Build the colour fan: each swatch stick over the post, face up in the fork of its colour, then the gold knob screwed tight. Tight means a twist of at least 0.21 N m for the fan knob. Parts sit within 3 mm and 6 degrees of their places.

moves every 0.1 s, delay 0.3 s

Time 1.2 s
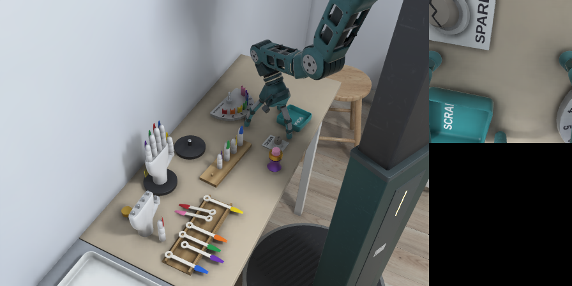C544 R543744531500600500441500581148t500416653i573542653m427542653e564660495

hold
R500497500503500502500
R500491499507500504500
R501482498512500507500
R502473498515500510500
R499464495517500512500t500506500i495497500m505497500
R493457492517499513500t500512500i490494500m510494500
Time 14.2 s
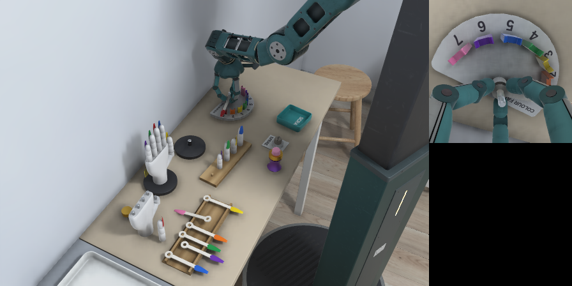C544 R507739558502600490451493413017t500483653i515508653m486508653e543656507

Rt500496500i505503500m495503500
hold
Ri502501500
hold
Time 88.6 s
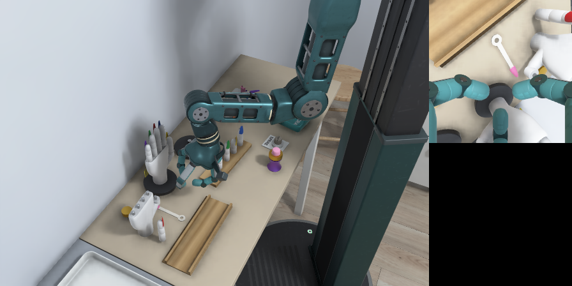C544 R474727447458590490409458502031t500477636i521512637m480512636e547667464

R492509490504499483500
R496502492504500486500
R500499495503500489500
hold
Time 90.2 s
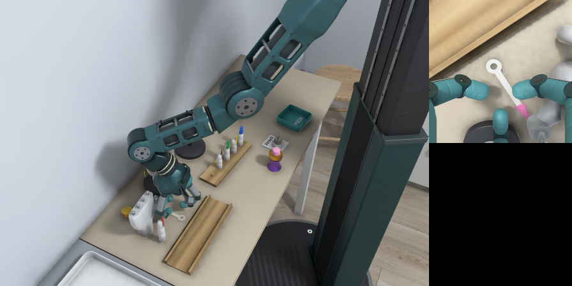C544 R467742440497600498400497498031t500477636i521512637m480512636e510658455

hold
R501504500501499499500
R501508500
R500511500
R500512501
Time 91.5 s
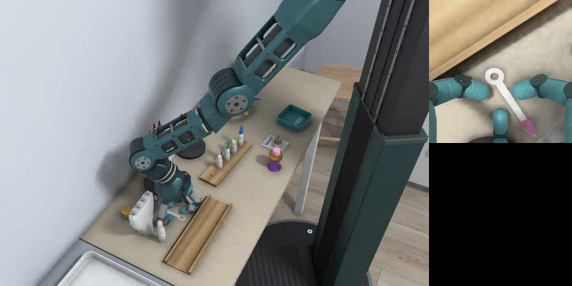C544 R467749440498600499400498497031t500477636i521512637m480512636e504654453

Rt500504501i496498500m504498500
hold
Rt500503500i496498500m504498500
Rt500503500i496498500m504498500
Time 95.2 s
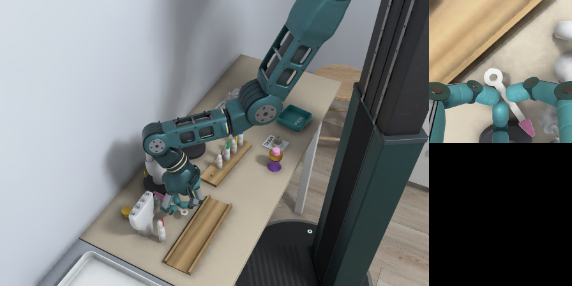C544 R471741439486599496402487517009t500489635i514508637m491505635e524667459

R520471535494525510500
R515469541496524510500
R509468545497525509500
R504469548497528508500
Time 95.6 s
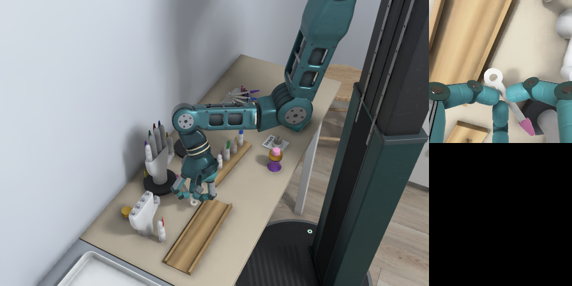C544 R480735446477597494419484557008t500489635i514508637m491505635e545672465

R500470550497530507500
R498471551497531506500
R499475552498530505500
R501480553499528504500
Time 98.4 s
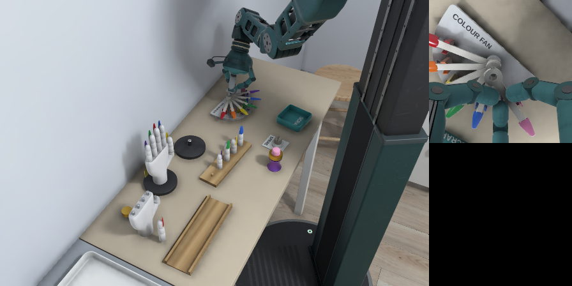C544 R513734561499600505536496593008t500489635i514508637m491505635e540656515

hold
hold
hold
R500501500
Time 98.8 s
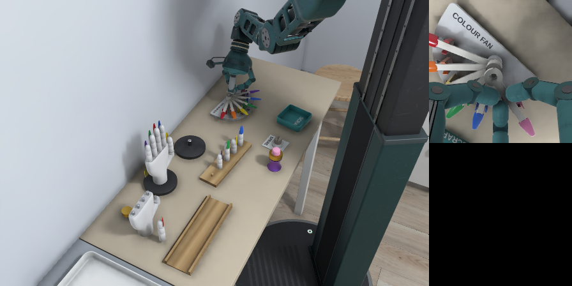C544 R513734561500600503536497593008t500489635i514508637m491505635e539655516

R500502500
R500503500
R500505500
R500507500
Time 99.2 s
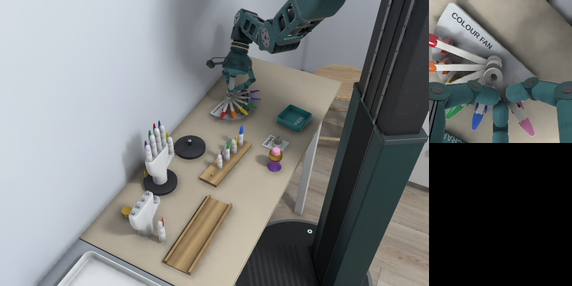C544 R513735561500600503536497593008t500489635i514508637m491505635e539654516

R500506500
R500504500
hold
R500501500
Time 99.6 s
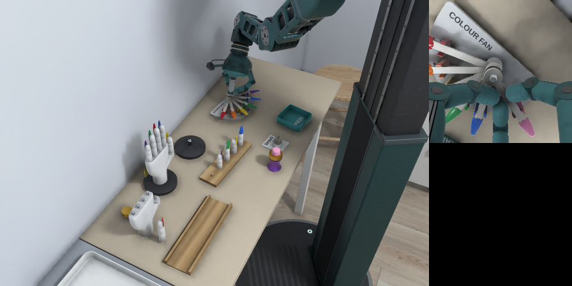C544 R513737561499600503536497593008t500489635i514508637m491505635e539653518

hold
hold
hold
hold
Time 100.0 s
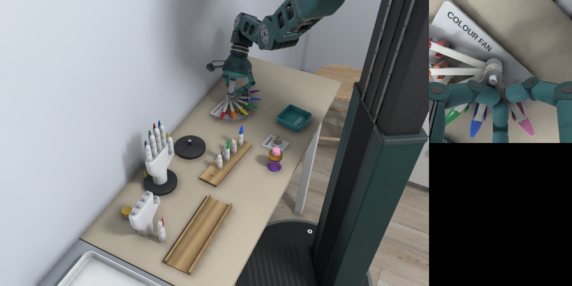C544 R513738561499600503536497593008t500489635i514508637m491505635e539653518

Rm501499499
Rt500496500i499499497m497502500
Rt500490502i503502499m492504501
Rt500488503i506503500m490506502
Rt500492501
hold
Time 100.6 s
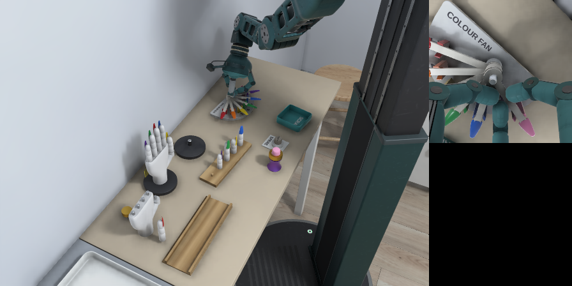C544 R513738561499600503536497593011t500487635i514508636m489506635e539653518

hold
hold
hold
hold
R500492500502500501500
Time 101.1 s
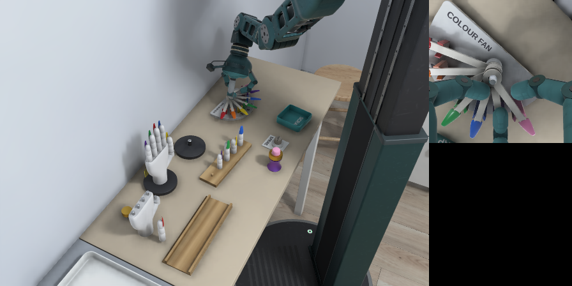C544 R513738561499600503536497593029t500477637i519511637m480511637e539653518

R500485499504499502500
R500481496509495505500
R498481493514491507500
R497483489519486507500
R495485486522481506500
R494487483522475504500
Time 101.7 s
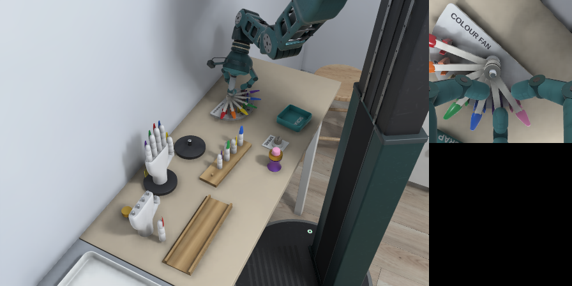C544 R513733561496599509534493594029t500477637i520511637m480511637e541659511

R492488482520472501500
R492488482518471497500
R491487482517470495500
R491487481516471493500
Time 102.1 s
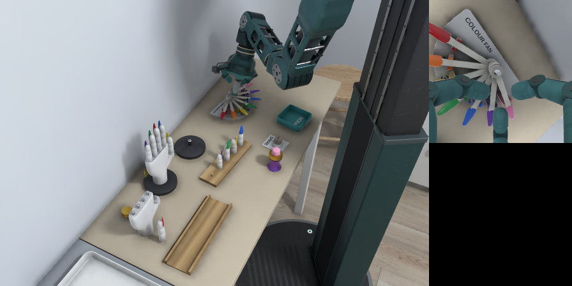C544 R511726556482592534511468594029t500477637i520511637m480511637e546668492

R490487481516471491500
R491487482515474490500
R492488485513477490500
R494491488509482491500
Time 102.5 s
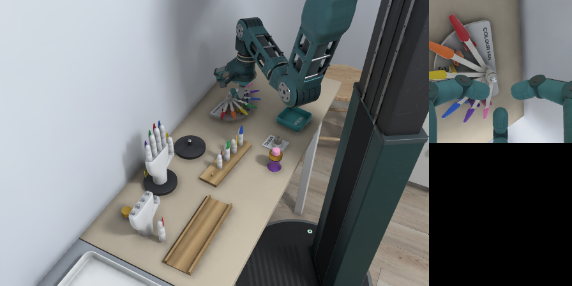C544 R507721549470584545471447580029t500477637i520511637m480511637e549672479

R495494492506487493500
R497497495504492496500
R498499498
hold
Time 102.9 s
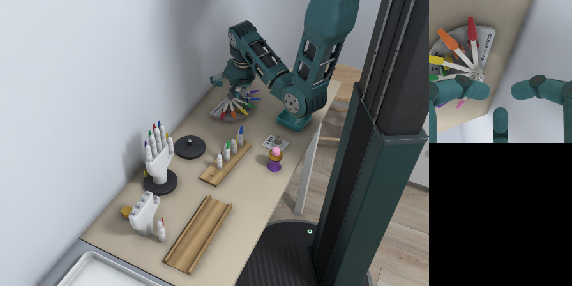C544 R504716543466580550441441554029t500477637i520511637m480511637e551673472

hold
hold
Rt500497503i503502503m497502503
Rt500486511i515509512m485509512
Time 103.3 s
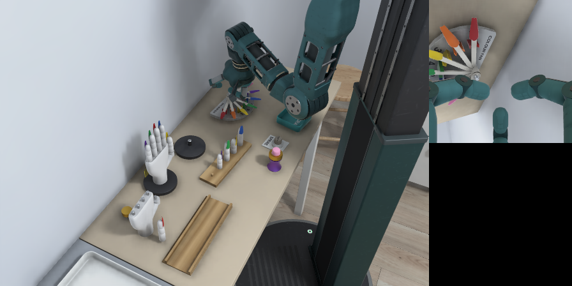C544 R503715542465579550435441548029t500477637i520511637m480511637e552673471

Rt500464517i534520518m466520518
Rt500450513i542524513m458524513
Rt500458505i536521504m464521504
Rt500474499i523514498m477513498
Rt500488498
hold
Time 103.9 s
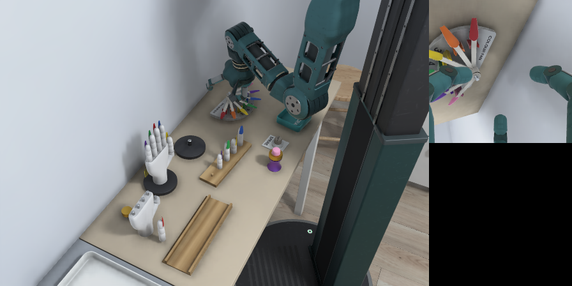C544 R503715542465579550435441548098t500443654i550529655m450529655e552673471

hold
R500498496502496497500t500501500i500500499
R499497492503491493500t500511500i495497500m505497500
R497496486506485490500t500513500i490494500m510494500
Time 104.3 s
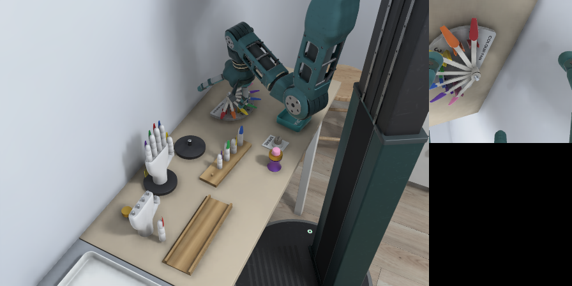C544 R503715542465579550435441548148t500417653i572542653m428542653e552673471

R496495482508480488500i490494500
R495494478509476486500t500506499i491495499m509495499
R494493477509474484500t500505499i492495499m509495499
R494492476509472483500t500504500i491495500m509495500
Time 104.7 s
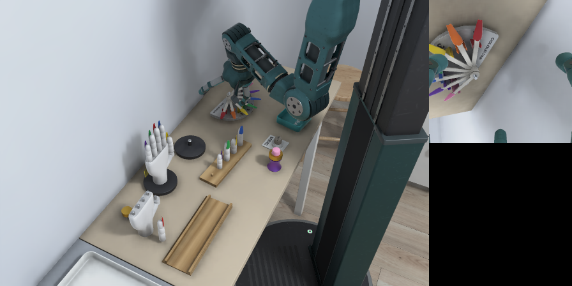C544 R502714539466580549425445537136t500426653i567539653m433539653e552673470

R494492475508472483500t500505500i490494500m510494500
R494492474506471483500t500507500i490494500m511494500
R493493473505471483500t500508500i490494500m510494500
R493493473504471483500t500508500i490494500m510494500
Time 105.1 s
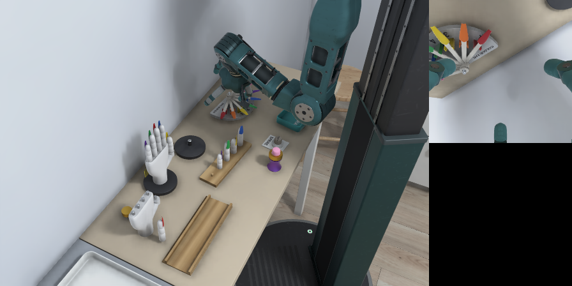C544 R500711530466581547408461500114t500433652i556532652m444532652e556673466

R493492473503470484500t500508500i490494500m510494500
R492491473501470484500t500508500i490494500m510494500
R492492472500470484500t500508500i490494500m510494500
R491492471499469484500t500511500i489494500m511494500
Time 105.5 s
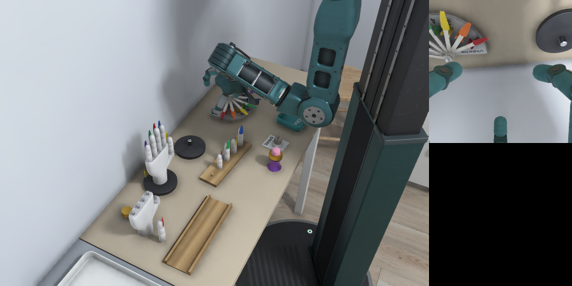C544 R498708518468586540410485460090t500442652i544525653m456525653e559673465

R491492471498469484500t500512500i494497500m505497500
R490492470497470485500t500512500i495497500m505497500
R490492468496469486500t500512500i497498500
R490491466496468488500t500501500i496498499m504498499
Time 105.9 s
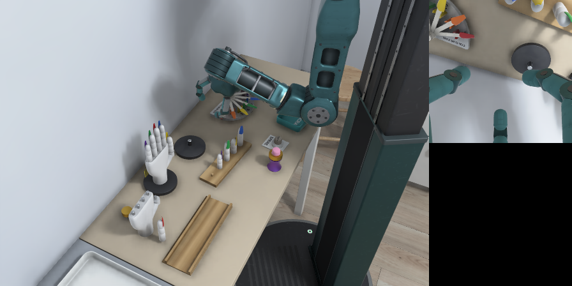C544 R495705507474592528434504425064t500452652i532518653m468518653e559673465

R488490463496467490500t500503499i492495498m508495498
R487490459497467492500t500504500i499500500m501500500
R485490455497467494500t500505499i498499499m502499499
R483489451496468495500t500500501i503502501m497502501
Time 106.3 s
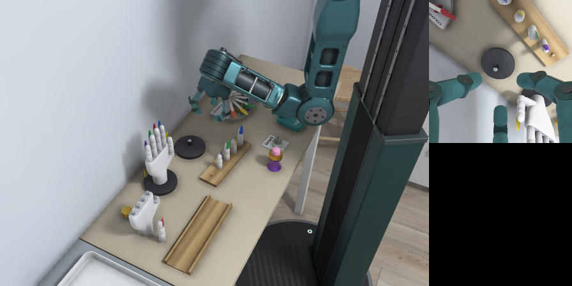C544 R491701493484598515473510404047t500466652i527515652m473516652e556673466

R482489448496471496500t500499500i501501500m499501500
R480489447497476498500t500501501i503501501m498501501
R479490446498481499500t500502500
R477492447499484499500
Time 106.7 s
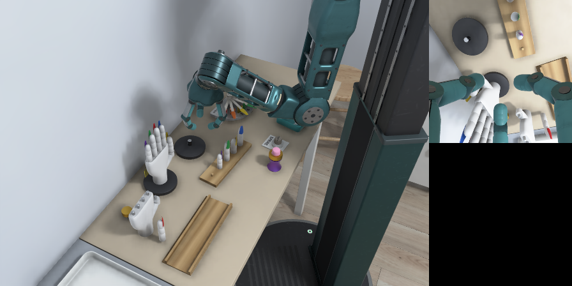C544 R485697475490599504520506402041t500469652i524514652m476514652e551673465

R475494448499484498500
R471497450500483497500
R467501453501482496500
R461510462501481497500
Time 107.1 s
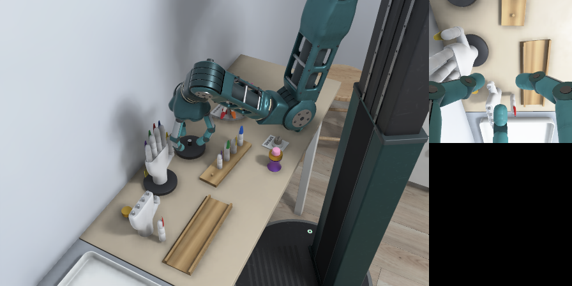C544 R476693453492600500548504412044t500469652i526515652m474515652e541671459

R456518473500480498500
R455527491500481498500
R457532505500483499500
R464533513500487500500
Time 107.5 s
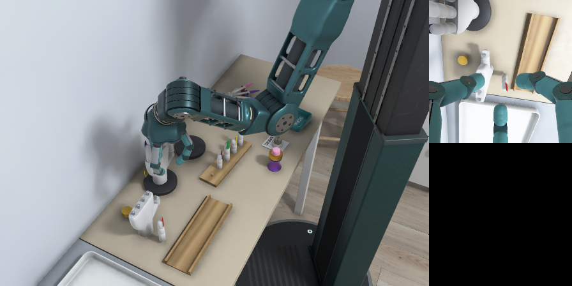C544 R463694434497600500569502427044t500469652i526515652m474515652e528667450

R471530513499490501500
R479527510499493501500
R485524508500495501500
R490523505500497501500
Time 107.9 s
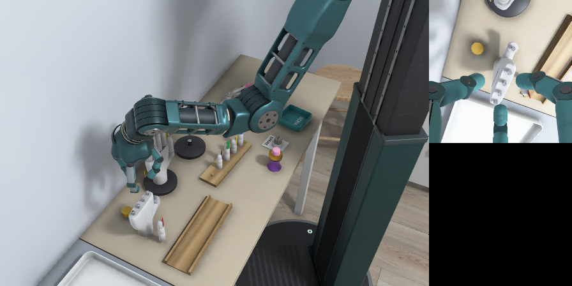C544 R446706433501600500584500446044t500469652i526515652m474515652e519663449

R493523505500498501500
R495523503
R496523503
R497523502
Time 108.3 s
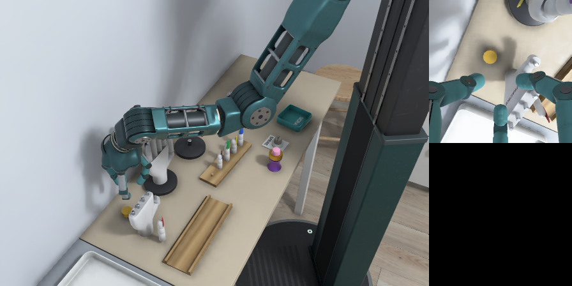C544 R439716436500600500588500453044t500469652i526515652m474515652e516662451

R498523501
R498523501
R498523502
R498520502
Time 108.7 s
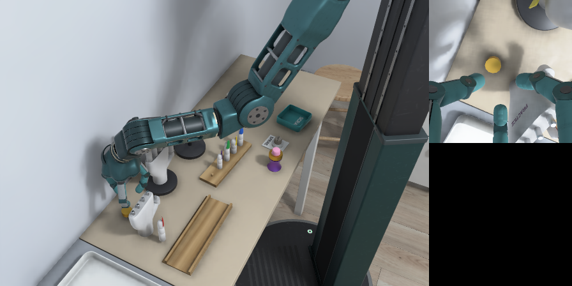C544 R438725437500600500589500454044t500469652i526515652m474515652e515661451

R498516501
R498509500
hold
R500500500
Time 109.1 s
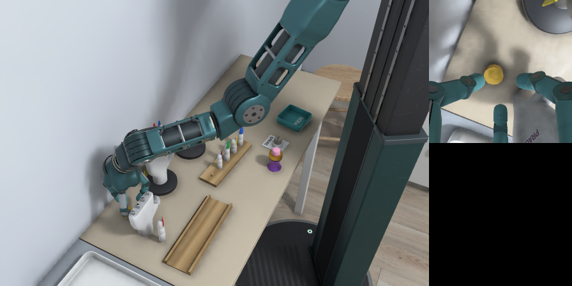C544 R437735438500600500589500454044t500469652i526515652m474515652e513660450

hold
hold
hold
R499503501
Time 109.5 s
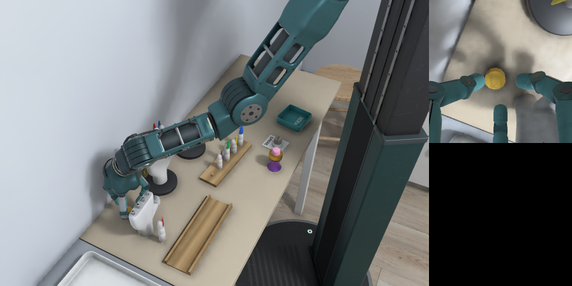C544 R436737438500600500589500454044t500469652i526515652m474515652e511659450

R497507501
R496510501
R496511501
R498511501
R499509500
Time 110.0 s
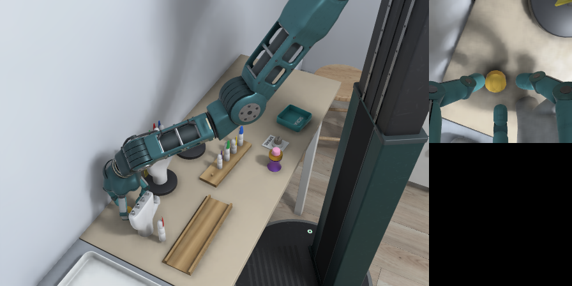C544 R436739438500600500589500454044t500469652i526515652m474515652e510658450

R499507500
R499505500
hold
hold
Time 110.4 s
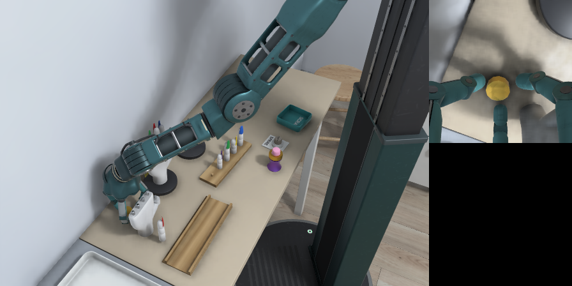C544 R435743438500600500589500454043t500470652i526515652m474515652e507656449

hold
Rt500504500i496498500m504498500
hold
Rt500505500i496497500m504497500
Rt500505500i496497500m504497500
Rt500504500i496497500m504497500
